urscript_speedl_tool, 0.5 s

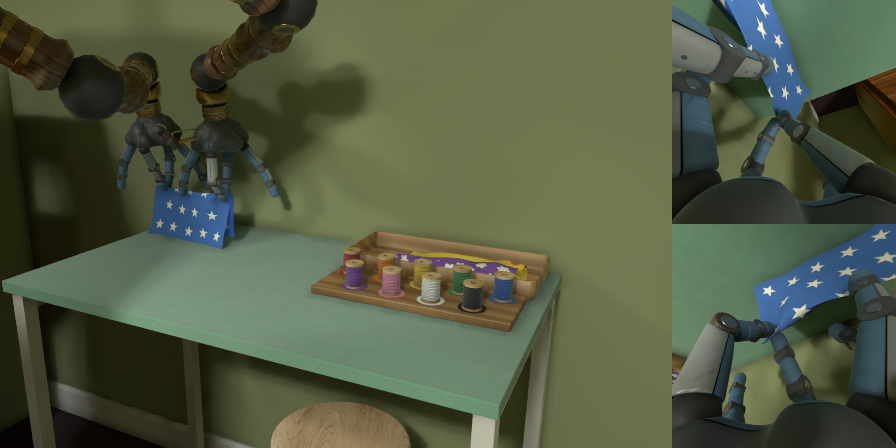R -257 326 1471, 8 99 15, 20 -17 97, 0, tips 0 -31 177, 115 0 177, 1 -13 172, -115 0 177. L -429 326 1544, 8 98 15, -20 17 -97, 0, tips 0 0 179, 116 0 177, 1 -18 180, -115 0 177. Base. Camera 1232, 0 27 96, 100 0 0

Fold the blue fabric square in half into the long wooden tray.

speedl(in_tool([-0.050, 0.006, -0.075, -0.12, -0.04, -0.06]), a=5) # right
rq_move(255) # right
set_thumb([0.000, 0.000, 0.000]) # right
set_index([0.000, 0.000, 0.000]) # right
set_middle([0.000, 0.000, 0.000]) # right
set_ring([0.000, 0.000, 0.000]) # right
speedl(in_tool([0.051, 0.004, -0.072, 0.12, 0.03, -0.06]), a=5) # left
rq_move(254) # left
set_thumb([0.000, 0.000, 0.000]) # left
set_index([0.000, 0.000, 0.000]) # left
set_middle([0.000, 0.000, 0.000]) # left
set_ring([0.000, 0.000, 0.000]) # left
set_base([0.000, 0.000, 0.000])
